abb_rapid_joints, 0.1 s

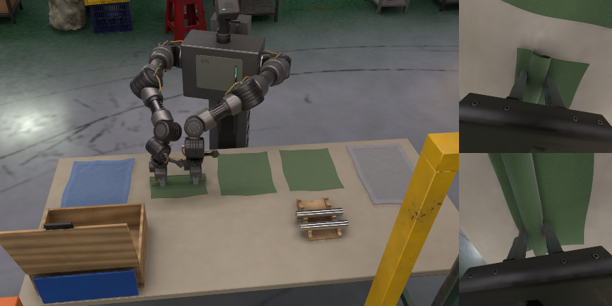R joints 102 -3 -132 56 -71 41 38, 598 -129 25, -21 -7 -97, 92 31 -23, 31. L joints 102 -8 -125 64 -60 39 94, 556 0 24, -21 -7 -98, 92 31 -22, 31. Torso joints 636. Base. Camera 1856 409 1259, -76 -16 -63, -21 98 1
T_ROB_R: MoveAbsJ [101.8,-2.7,-132.2,56.4,-70.5,41.2,38.2], vmax, fine, tool0;
T_ROB_R: g_MoveTo 30.7;
T_ROB_L: MoveAbsJ [102.3,-7.8,-124.7,64.0,-60.3,39.0,94.0], vmax, fine, tool0;
T_ROB_L: g_MoveTo 30.9;
Set_torso [636.0];
Set_base [0.0,0.0,0.0];

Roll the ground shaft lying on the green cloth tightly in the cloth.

T_ROB_R: MoveAbsJ [102.3,-1.8,-131.3,58.7,-71.2,40.6,38.9], vmax, fine, tool0;
T_ROB_R: g_MoveTo 21.1;
T_ROB_L: MoveAbsJ [102.4,-7.7,-124.1,64.6,-60.8,39.7,94.3], vmax, fine, tool0;
T_ROB_L: g_MoveTo 0.0;
Set_base [-0.1,0.0,0.0];
